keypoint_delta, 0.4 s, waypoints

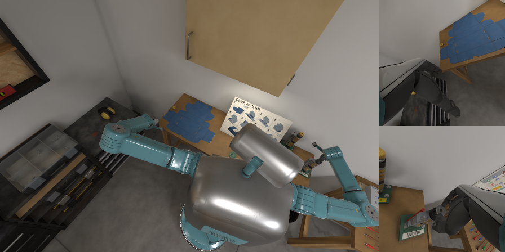R 869 963 425, 0 100 1, 95 0 31, 12, tips 16 28 106, 17 65 108, 7 45 63. L -185 958 607, -1 98 -17, -5 -17 -98, 96, tips 15 12 123, 21 -106 124, 4 -106 125. Base. Camera 1149, 3 82 57, 100 -4 0

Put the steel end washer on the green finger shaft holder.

R501501498512500504488500496t500504498i501493498m500500500 L500500500 B500500500
